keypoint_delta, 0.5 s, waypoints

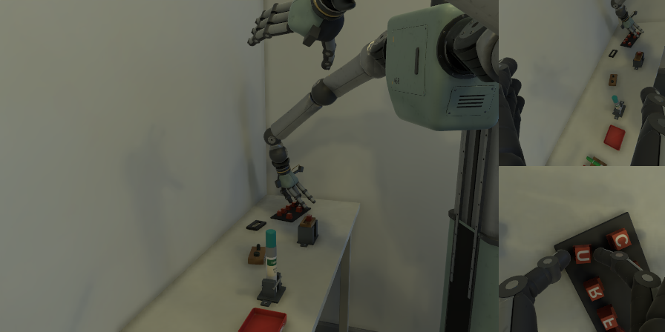R 174 603 1748, 28 94 17, 60 -3 -80, 25, tips 0 -22 144, 23 102 129, 0 20 146, -23 101 131. L 83 -18 842, -28 41 87, 90 43 9, 126, tips 0 76 145, 23 -74 147, 0 -74 147, -23 -74 147. Base. Camera 636, -1 25 97, 100 3 0

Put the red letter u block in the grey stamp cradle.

R501501500504500494494501506t500504500i500499500m500496500r500502498 L500500500499500500499500500 B500500500
